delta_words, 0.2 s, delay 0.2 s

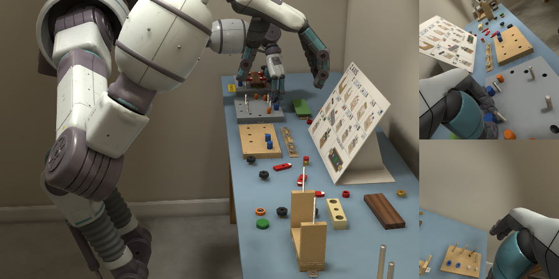R 119 344 1015, 1 100 1, 97 -1 -24, 119, tips 21 -14 152, 30 130 154, 6 130 155. L 236 842 2205, -1 100 0, -28 0 96, 11, tips 22 -41 153, 34 -72 155, 9 -72 155. Base. Camera 1696, -1 42 91, 100 3 0

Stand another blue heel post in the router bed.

R right 0t500500500i500500500m500500500 L down 7 close 11t501494499i499504499m500502499 B500500500
